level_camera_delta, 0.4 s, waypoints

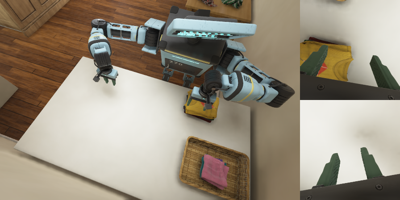R -214 783 532, 0 100 0, -95 0 31, 40. L 292 704 339, -2 99 -10, -95 2 32, 80. Base. Camera 969, 4 88 46, 100 -5 0

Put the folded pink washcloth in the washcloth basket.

R500500500 L504499513501500502500 B500500500
